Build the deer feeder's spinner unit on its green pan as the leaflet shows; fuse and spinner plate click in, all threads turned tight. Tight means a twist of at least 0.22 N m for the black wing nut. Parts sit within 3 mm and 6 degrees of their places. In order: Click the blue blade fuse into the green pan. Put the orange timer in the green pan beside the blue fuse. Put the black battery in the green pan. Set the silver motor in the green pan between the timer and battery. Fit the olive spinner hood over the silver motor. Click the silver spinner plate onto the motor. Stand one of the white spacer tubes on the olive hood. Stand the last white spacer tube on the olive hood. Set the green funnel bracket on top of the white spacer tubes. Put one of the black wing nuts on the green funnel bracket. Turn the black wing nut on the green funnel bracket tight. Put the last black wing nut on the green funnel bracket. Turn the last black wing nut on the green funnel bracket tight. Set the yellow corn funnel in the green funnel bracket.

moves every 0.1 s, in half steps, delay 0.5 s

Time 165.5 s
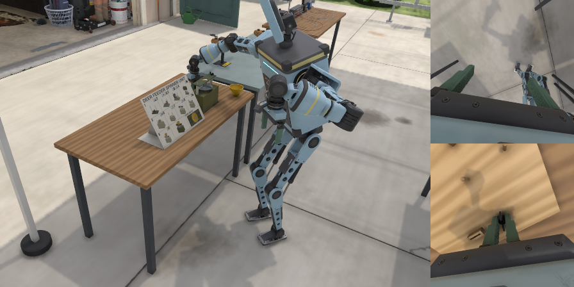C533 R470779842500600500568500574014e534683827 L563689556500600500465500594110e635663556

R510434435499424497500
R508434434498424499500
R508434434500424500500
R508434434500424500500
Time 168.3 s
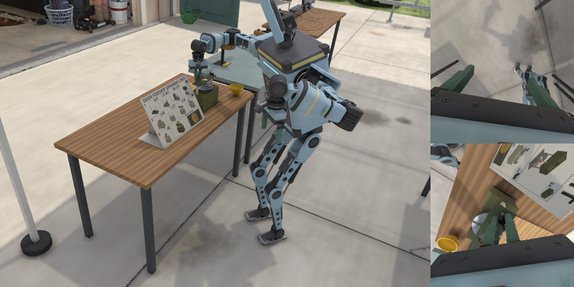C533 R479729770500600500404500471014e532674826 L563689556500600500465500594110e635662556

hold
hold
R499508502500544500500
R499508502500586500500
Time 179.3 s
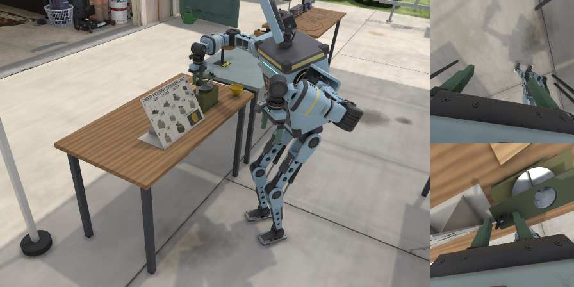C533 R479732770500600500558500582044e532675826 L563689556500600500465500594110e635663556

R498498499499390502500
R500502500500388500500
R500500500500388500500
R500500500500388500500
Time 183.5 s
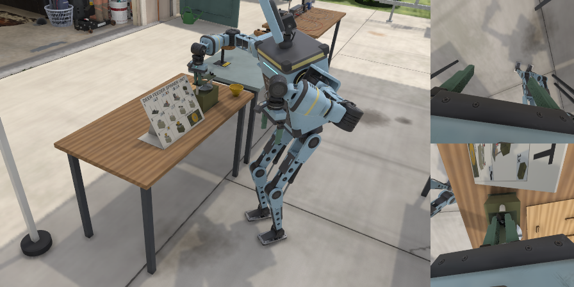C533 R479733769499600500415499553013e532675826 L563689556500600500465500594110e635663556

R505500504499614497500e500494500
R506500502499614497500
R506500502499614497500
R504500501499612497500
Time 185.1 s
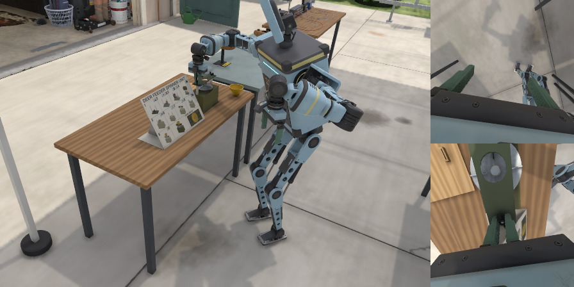C533 R479733770500600501591501458013e532675826 L563689556500600500465500594110e635663556

R500500500499412502500e503492503
R501500498499392502500
R500500500500388500500
R500500500500388500500
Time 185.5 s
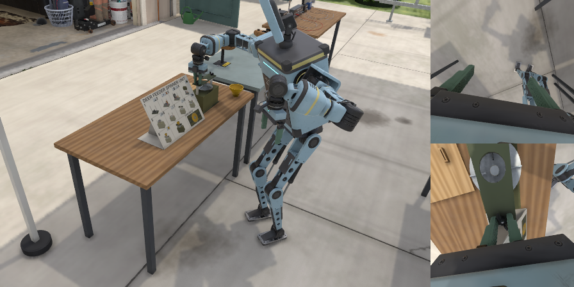C533 R479733770500600500593500462034e532675826 L563689556500600500465500594110e635663556

R500500500500388500500
R500500500500388500500
R500500500500388500500
R500500500500388500500
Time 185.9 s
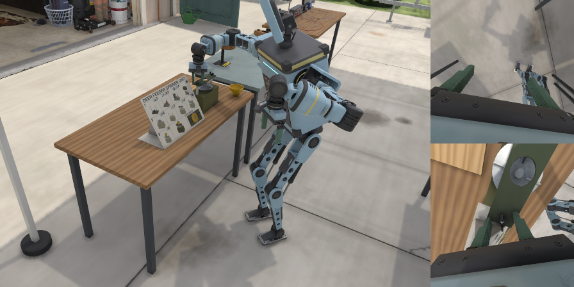C533 R479733770499600500597501523044e533674826 L563689556500600500465500594110e635663556

R500500500502388501500
R500500500500390500500
R500500500500390500500
R500500500499388502500e500492500
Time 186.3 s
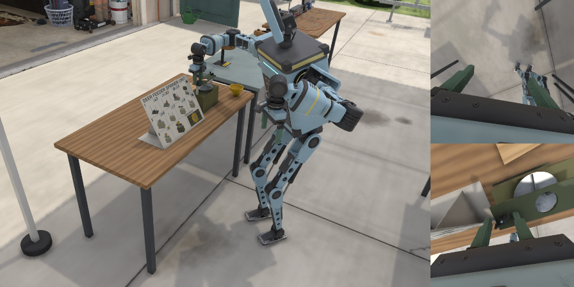C533 R479733770500600500540500592044e532675826 L563689556500600500465500594110e635663556

R500500500500388500500
R500498500500388500500
R500502500500388500500
R500500500500388500500
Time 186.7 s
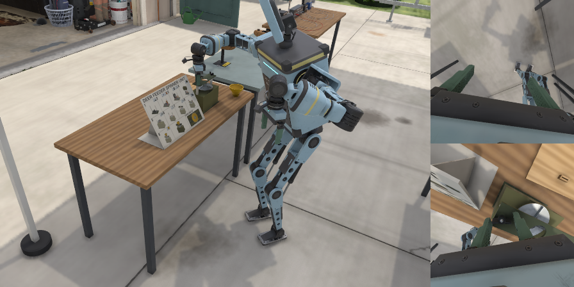C533 R479733770500600500460500592044e532675826 L563689556500600500465500594110e635663556

R500500500500390500500
R500500500500390500500
R500500500500388500500
R500500500500388500500
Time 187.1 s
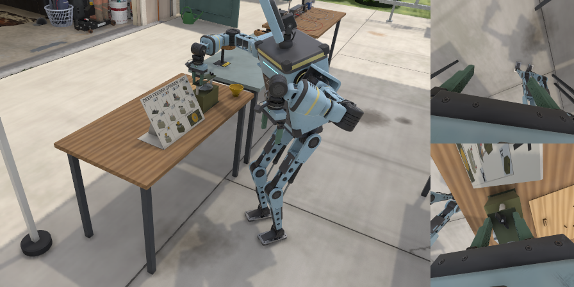C533 R479733769500600500409500542044e532674826 L563689556500600500465500594110e635663556

R500500500500388500500
R500500500500388500500
R500500500500388500500e498494499
R500500500500390500500
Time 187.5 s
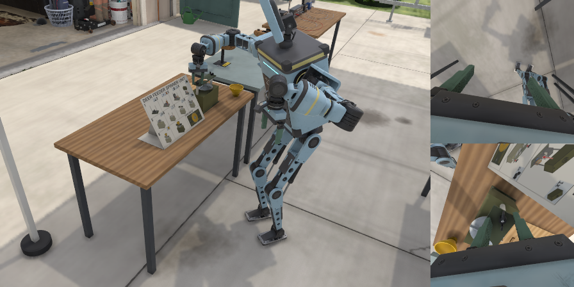C533 R479733769499600500412499453044e532675826 L563689556500600500465500594110e635663556

R500498500500390500500
R502500501500388500500
R500500500500394500460
R500500500500428500460
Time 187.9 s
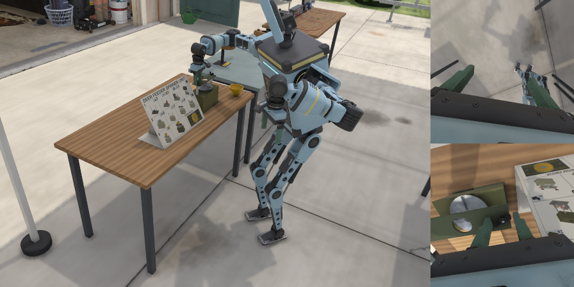C533 R479733769500600500475500403044e532675826 L563689556500600500465500594110e635663556

R500502500500464500460
R500500500500488500500
hold
hold
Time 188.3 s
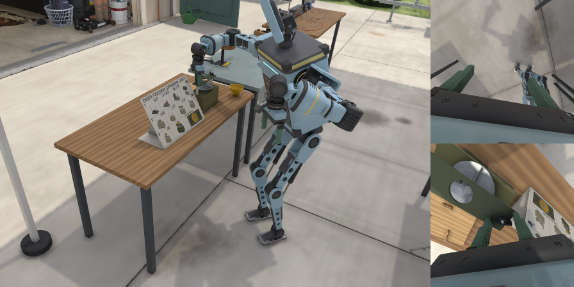C533 R479733770500600500552500415044e532675826 L563689556500600500465500594110e635663556

R500500500500500500469
hold
hold
hold
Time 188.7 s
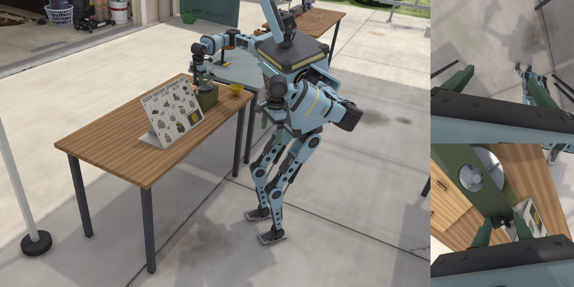C533 R479733769500600500565500424038e532675826 L563689556500600500465500594110e635663556

R500500500502546501500
R500500500500592500500
R499500502500612500500
R499500502500614500500
R499500502500614500500
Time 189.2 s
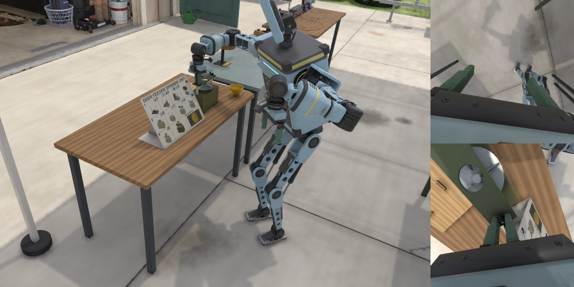C533 R479733769500600500565500424013e532675826 L563689556500600500465500594110e635663556

R499500502500614500500e498492499
R499500504500614500500
R499500504500614500500
R499500504500614500500
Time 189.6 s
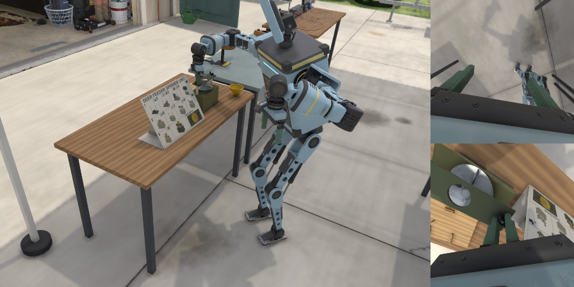C533 R479733769500600500507500400013e532675826 L563689556500600500465500594110e635663556

R500502504500614500500
R500502504500614500500
R500502504500614500500
R500502504500614500500
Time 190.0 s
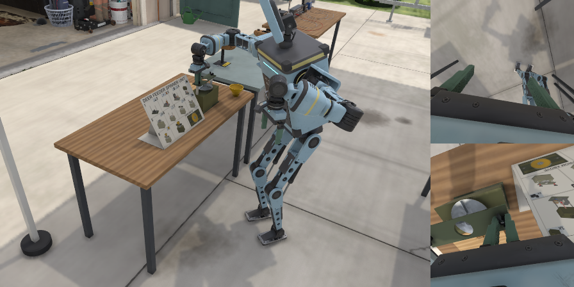C533 R479733769499600500439499421013e532674826 L563689556500600500465500594110e635663556

R502502505498614499500
R502502505498614499500
R502502505500614500500
R504502506501614498500
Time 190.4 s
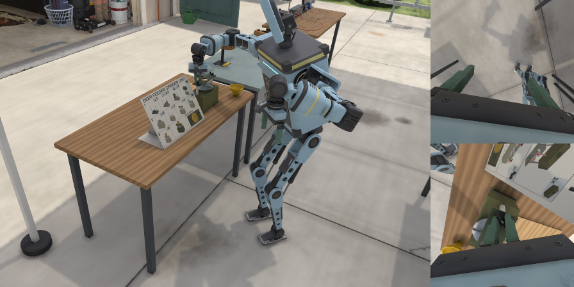C533 R479733769499600500400499493013e532675826 L563689556500600500465500594110e635663556

R505502504501614498500
R505502504500614500500e500492500
R505502504500612500500
R506502502499612497500
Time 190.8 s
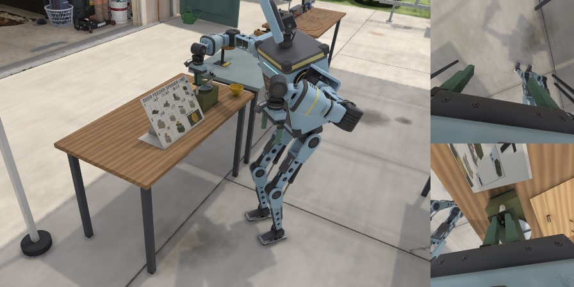C533 R479733769499600500428500569013e532675826 L563689556500600500465500594110e635663556

R504502501499614497500
R504502501498614499500
R504502501498614499500
R504502501498614499500
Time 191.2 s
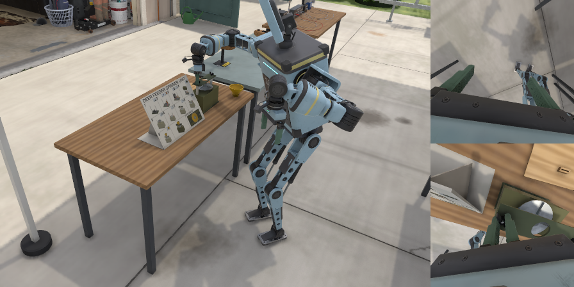C533 R479733769499600500514500599013e532674826 L563689556500600500465500594110e635663556

R504502500498614499500
R503502499498614499500
R503502499498606499500
R502502501498566499500
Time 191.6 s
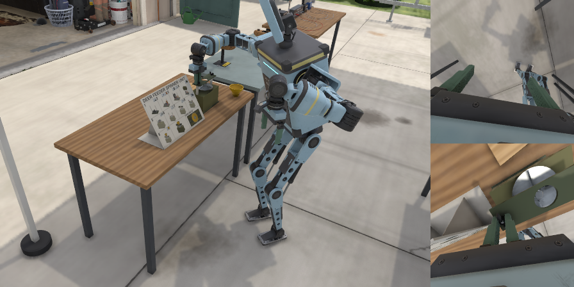C533 R479733769499600500576501565013e532675826 L563689556500600500465500594110e635663556

R500502500498524499500
hold
hold
R500502500498496499531
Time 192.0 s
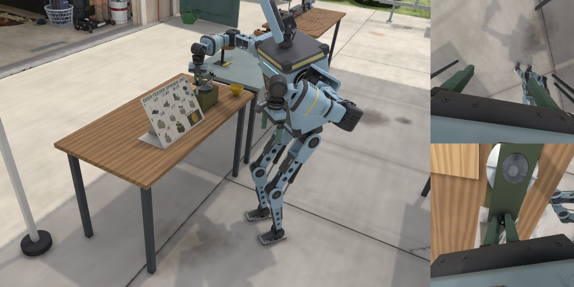C533 R479733770499600501597501477013e532675826 L563689556500600500465500594110e635663556

R500502500498486499500
R500500500500450500500
R500498500499412502500
R501500498500392500500e501492503
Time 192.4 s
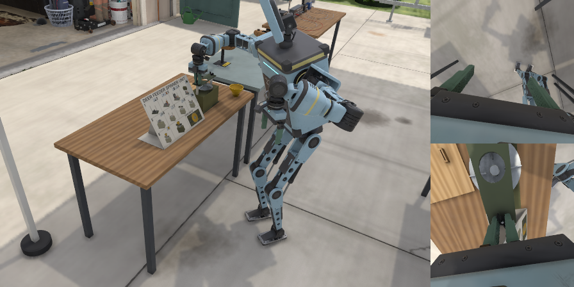C533 R479733770500600501591501458013e532675826 L563689556500600500465500594110e635663556

R500500500500388500500
R498498499500388500500
R500500500500388500500
R500500500500388500500
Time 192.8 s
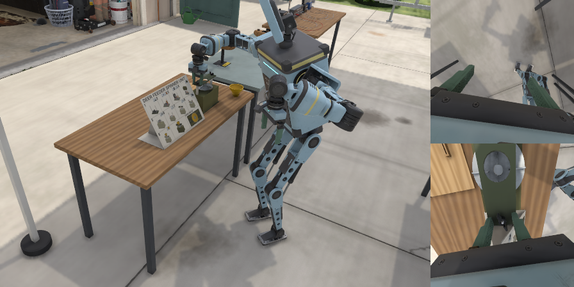C533 R479733770500600500598500482044e532675826 L563689556500600500465500594110e635663556

R500500500500390500500
R500500500500388500500
R500500500500388500500
R500500500500388500500
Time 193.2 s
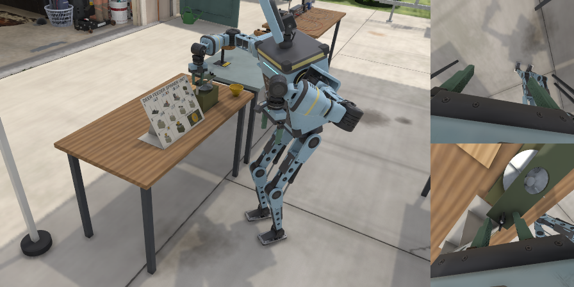C533 R479733769500600500580500560044e532675826 L563689556500600500465500594110e635663556

R500502500500388500500
R500502500500388500500
R500500500499390502500
R500498500500390500500e501490503
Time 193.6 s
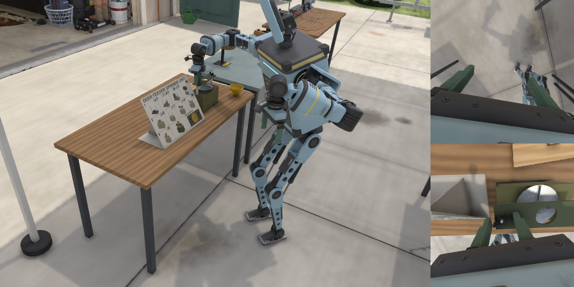C533 R479733769500600500510500599044e532675826 L563689556500600500465500594110e635663556

R500500500500388500500
R498498499500388500500
R502502501500388500500
R500500500500388500500
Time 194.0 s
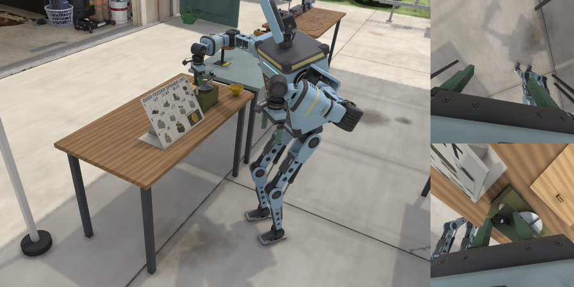C533 R479733769500600500434500575044e532675826 L563689556500600500465500594110e635663556

R500500500500390500500
R500500500500390500500
R500500500500388500500
R500500500500388500500
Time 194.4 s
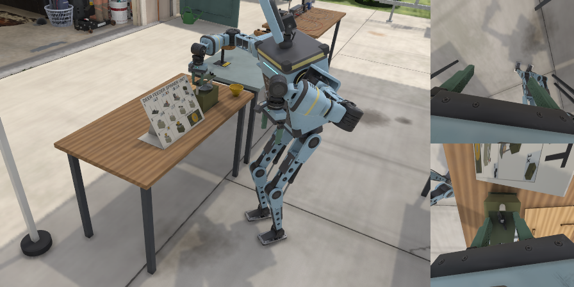C533 R479733769500600500400500503044e532674826 L563689556500600500465500594110e635663556

R500500500500388500500
R500500500500388500500
R500500500500390500500
R500500500500390500500
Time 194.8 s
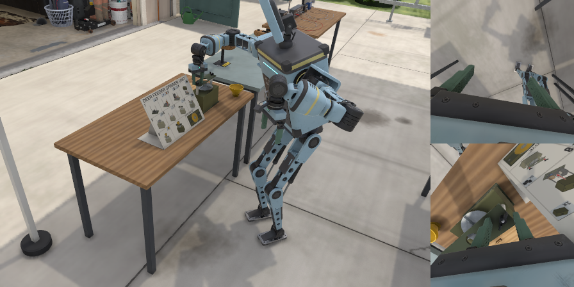C533 R479733769500600500430500428044e532675826 L563689556500600500465500594110e635663556

R500500500500394500460e498492499
R500500500500428500460
R499500502499464502460
R502502501500488500500
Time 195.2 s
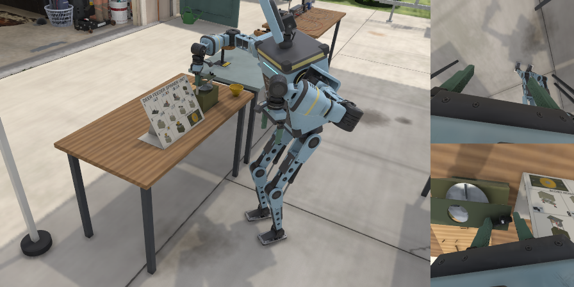C533 R479733769500600500505500400044e532675826 L563689556500600500465500594110e635663556

R500500500
hold
R498500499500500500469
hold
